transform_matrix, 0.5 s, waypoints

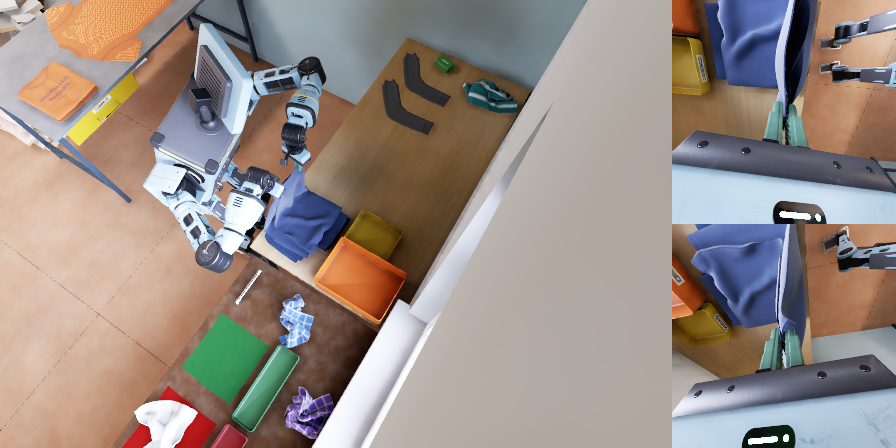R 376 -91 272, 10 26 -96, -98 20 -5, 6. L 408 42 273, 2 -9 -100, -94 35 -5, 6. Base. Camera 893 -706 1725, -16 36 -92, 94 34 -3
right matrix: -0.184 -0.978 0.102 0.376 -0.943 0.205 0.264 -0.091 -0.279 -0.048 -0.959 0.272; gripper: 0.006
left matrix: -0.351 -0.936 0.017 0.408 -0.933 0.348 -0.095 0.042 0.083 -0.049 -0.995 0.273; gripper: 0.006
base: 0.000 0.000 0.000

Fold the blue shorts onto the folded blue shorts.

right matrix: -0.185 -0.982 0.025 0.441 -0.943 0.185 0.276 -0.108 -0.275 0.027 -0.961 0.235
left matrix: -0.315 -0.948 -0.050 0.472 -0.946 0.318 -0.063 0.028 0.075 0.027 -0.997 0.234; gripper: 0.004
